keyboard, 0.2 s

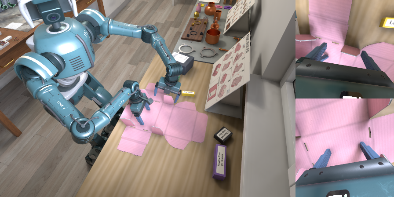R -60 846 645, 25 96 -9, -33 0 -95, 92. L 57 808 741, -18 98 7, 93 19 -32, 108. Base. Camera 862, -4 74 67, 100 5 0

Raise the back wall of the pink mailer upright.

L> a13 r9 w4
